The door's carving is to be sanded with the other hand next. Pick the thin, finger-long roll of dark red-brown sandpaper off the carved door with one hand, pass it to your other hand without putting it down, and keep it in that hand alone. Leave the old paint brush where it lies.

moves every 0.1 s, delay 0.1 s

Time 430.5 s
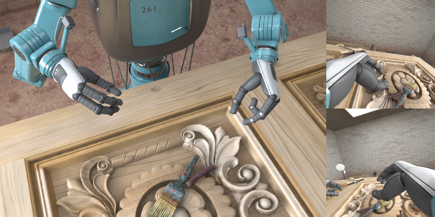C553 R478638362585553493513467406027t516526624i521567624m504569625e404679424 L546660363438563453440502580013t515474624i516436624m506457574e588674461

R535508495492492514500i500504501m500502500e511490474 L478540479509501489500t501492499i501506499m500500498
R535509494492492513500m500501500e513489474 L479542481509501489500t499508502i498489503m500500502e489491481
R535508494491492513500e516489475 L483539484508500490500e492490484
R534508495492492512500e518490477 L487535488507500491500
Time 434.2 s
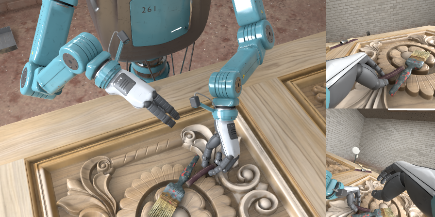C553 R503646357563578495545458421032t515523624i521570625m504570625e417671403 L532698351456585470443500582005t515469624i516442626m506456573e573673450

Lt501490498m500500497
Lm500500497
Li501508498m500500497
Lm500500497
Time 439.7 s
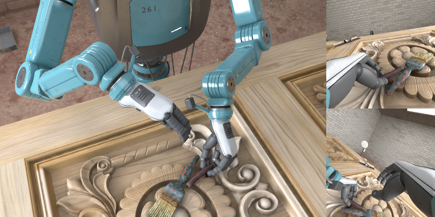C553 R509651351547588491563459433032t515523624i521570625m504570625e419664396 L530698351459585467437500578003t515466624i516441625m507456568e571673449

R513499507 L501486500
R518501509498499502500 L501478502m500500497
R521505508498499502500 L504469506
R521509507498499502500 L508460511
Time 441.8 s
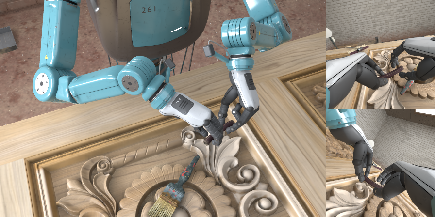C553 R529667357545589490567459438015t516534622i521563624m504566624e430668397 L540668365459585467437500578003t515466624i516441625m507455563e584666449

R501502500t499491502i500505501m500502501
Ri500504501
hold
hold
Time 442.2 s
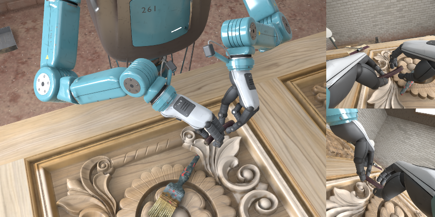C553 R529668357545589490567459438024t515528624i521566625m504567625e430668397 L540668365459585467437500578003t516466624i516441625m507455563e584666449

Rt500502500i500498500m500498500
Rt501504500i500496500m500496500
Ri500496500m500495500
Rt500503500i500496500m500495500
Rt500503500i500496500m500495500
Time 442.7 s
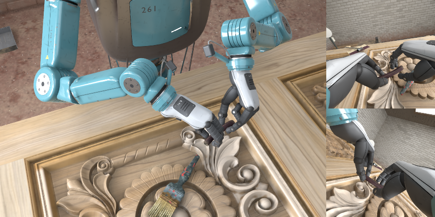C553 R529668357545589490567459438018t515530624i521564625m504563625e430668397 L540668365459585467437500578003t516466624i516441625m507455563e584666449

Ri500496500m500495500
Rt500503500i500495500m500495500
Rt500503500i500495500m500498500
Rt500498500i500495500m500501500
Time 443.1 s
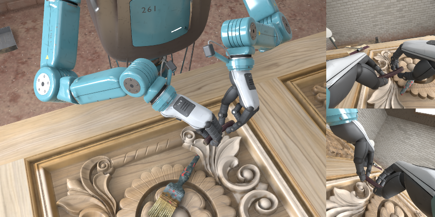C553 R529668357545589490567459438012t515532624i521559625m504558626e430668397 L540668365459585467437500578003t515466624i516441625m507455563e584666449

Rt500502499i500499499m500499499
Rt500506498i500497498m500497499
Rt501511498i500496498m500496499
Rt501509498
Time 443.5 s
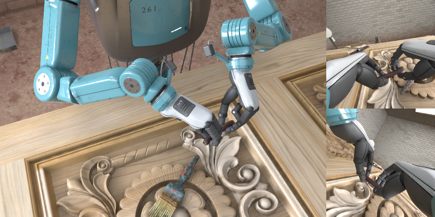C553 R529668357545589490567459438011t515532624i521558625m504558625e430668397 L540668365459585467437500578003t515466624i516441625m507455563e584666449

hold
Ri499494498m500496498
hold
hold
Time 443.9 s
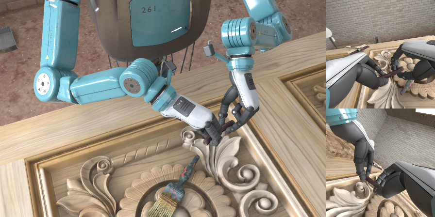C553 R529668357545589490567459438009t516533624i521558625m504558625e430668397 L540668365459585467437500578003t515466624i516441626m507455563e584666449

Lt500496499i501504499
Lt501500500i500501500
Lt500501500i500499500
Lt500502500i500498500
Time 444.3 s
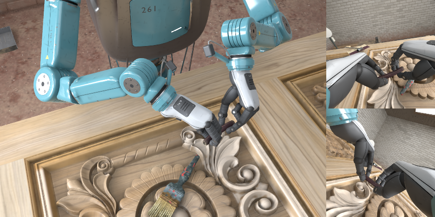C553 R529668357545589490567459438009t515533624i521557625m504557625e430668397 L540668365459585467437500578004t515467624i516440626m507455563e584666449

Lt500502500i500498500
Lt500503500i499497500
Lt500508500i499492500m500501504
Lt500507500
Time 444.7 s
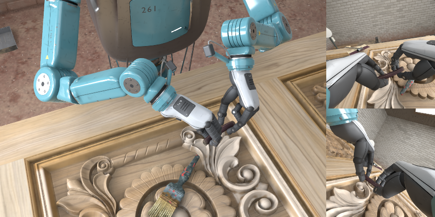C553 R529668357545589490567459438009t516533624i521558625m504557625e430668397 L540668365459585467437500578009t515469624i515437626m507455563e584666449

Lm500501508
Lm499500505
hold
Li500501499m500500502
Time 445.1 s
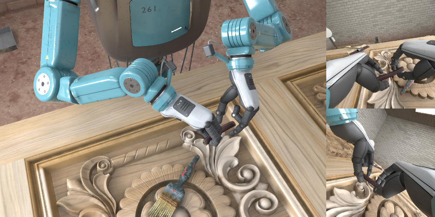C553 R529668357545589490567459438009t516533624i521558625m504557625e430668397 L540668365459585467437500578017t515475624i515430626m506456570e584666449

Rt499508498 L502496502m500500502
L506490505m500500502
L512483510m500500502
L519478515m500500502
L526477521m500500502
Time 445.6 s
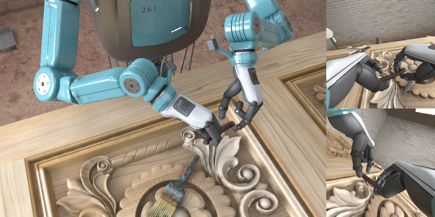C553 R529668357545589490567459438009t515533624i521557625m504557625e430668397 L542664367459585466437500578017t515476624i515431625m506457572e586665449

L531479526
L533483529
L534488529e527495523
L529492525e524496523
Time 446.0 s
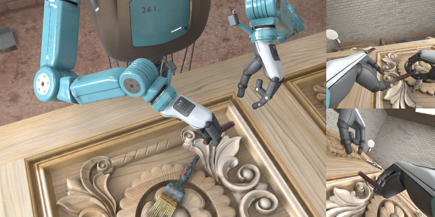C553 R529668357545589490567459438009t515533624i521557625m504557625e430668397 L555655377459585466437500578017t515476624i515431625m506457574e595663455

L522495518
L513497511
L506499505
hold
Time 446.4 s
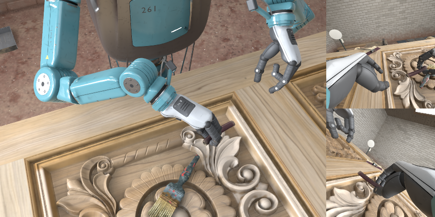C553 R529668357545589490567459438009t515533624i521557625m504557625e430668397 L564653386459585466437500578017t515476624i515431625m506457574e603662463

hold
hold
hold
hold
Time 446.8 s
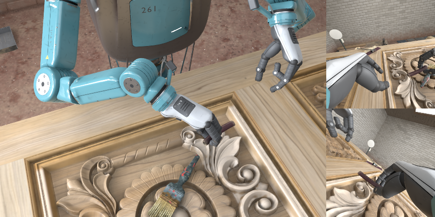C553 R529668357545589490567459438009t515533624i521557625m504557625e430668397 L565653386459585467437500578017t515476624i515431625m506457574e603662464

hold
hold
hold
hold
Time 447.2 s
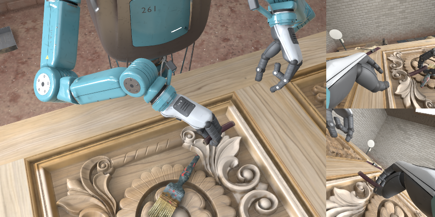C553 R529668357545589490567459438009t515533624i521557625m504557625e430668397 L565653386459585467437500578017t515476624i515431625m506457574e603662464

hold
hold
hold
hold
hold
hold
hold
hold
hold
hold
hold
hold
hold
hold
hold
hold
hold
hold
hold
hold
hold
Rt501509498i500496499
hold
hold
hold
hold
hold
hold
hold
hold
hold
hold
hold
hold
hold
hold
hold
hold
hold
hold
Rt499508497i500494498
hold
hold
hold
hold
hold
hold
hold
hold
hold
hold
hold
hold
hold
hold
hold
hold
hold
hold
hold
Rt501508497i499495498
hold
hold
hold
hold
hold
hold
hold
hold
hold
hold
hold
hold
hold
hold
hold
hold
hold
hold
Rt500507498m501495498
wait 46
Rt501507499m500495498
hold
hold
hold
hold
hold
hold
hold
hold
hold
hold
hold
hold
hold
hold
hold
Rt499508498i500496499
done
